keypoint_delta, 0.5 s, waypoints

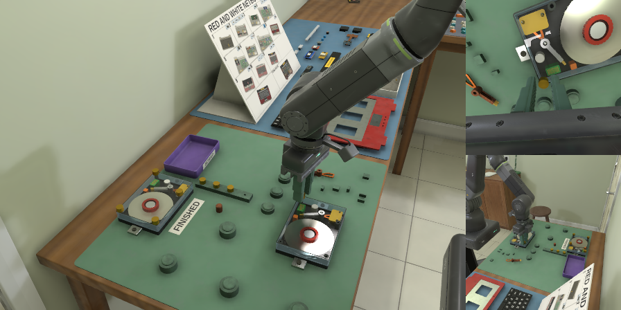R 136 571 646, 0 100 0, -62 0 -78, 21. Base. Camera 616, -1 59 81, 100 2 0

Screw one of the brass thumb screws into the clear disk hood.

R500500500454500503547500496 B499500500
